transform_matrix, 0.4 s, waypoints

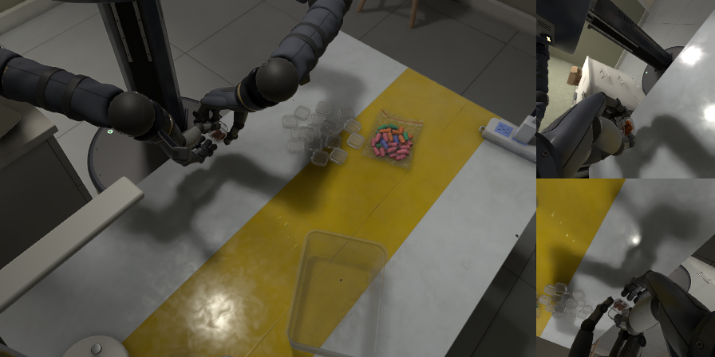R 422 243 124, -63 68 -38, 24 -29 -93, 34, tips 15 22 124, 21 72 125, 4 72 125, -12 72 122, -28 74 109. L 408 261 121, 22 -27 -94, 77 64 0, 31, tips 13 -25 124, 21 -71 125, 4 -72 125, -12 -70 121, -27 -69 109. Camera 997 315 829, -55 4 -83, 6 100 1
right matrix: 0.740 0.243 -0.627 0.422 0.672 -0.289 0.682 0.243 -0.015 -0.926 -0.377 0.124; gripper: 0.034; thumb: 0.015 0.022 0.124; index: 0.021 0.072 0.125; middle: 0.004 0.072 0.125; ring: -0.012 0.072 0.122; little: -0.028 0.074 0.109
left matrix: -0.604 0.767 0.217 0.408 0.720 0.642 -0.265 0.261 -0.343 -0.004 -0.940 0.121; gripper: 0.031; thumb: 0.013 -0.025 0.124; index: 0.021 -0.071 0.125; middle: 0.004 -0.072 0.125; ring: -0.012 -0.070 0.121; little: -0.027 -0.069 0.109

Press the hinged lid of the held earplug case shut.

right matrix: 0.734 0.245 -0.633 0.406 0.678 -0.286 0.677 0.262 -0.016 -0.926 -0.376 0.118; gripper: 0.023; thumb: 0.015 0.028 0.124; index: 0.021 0.066 0.125; middle: 0.004 0.067 0.125; ring: -0.012 0.066 0.122; little: -0.028 0.068 0.109
left matrix: -0.604 0.767 0.217 0.408 0.719 0.642 -0.265 0.261 -0.343 -0.004 -0.939 0.121; gripper: 0.017; thumb: 0.015 -0.035 0.121; index: 0.021 -0.065 0.124; middle: 0.004 -0.069 0.124; ring: -0.012 -0.069 0.121; little: -0.028 -0.069 0.109
